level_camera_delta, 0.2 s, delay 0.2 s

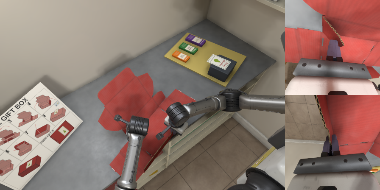R 90 823 330, 0 100 1, -76 -1 64, 3. L -99 810 319, -18 96 22, 64 -6 77, 0. Base. Camera 880, -7 83 55, 100 8 0

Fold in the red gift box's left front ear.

R500503499500500500498 L518462425504504472501 B500500500
